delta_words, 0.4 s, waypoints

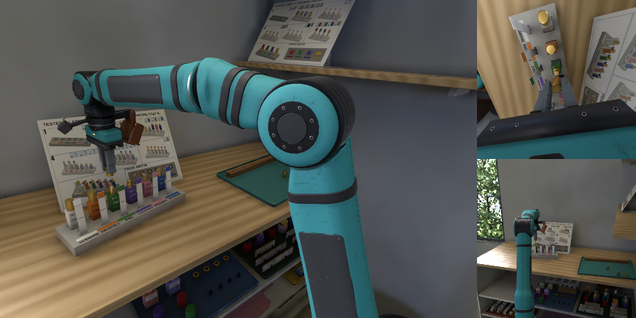R -359 320 656, 0 100 0, -80 0 60, 19. Camera 488, 2 38 92, 100 -5 0

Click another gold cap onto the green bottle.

R left 3 down 15 near 1 tipaway 0 close 19
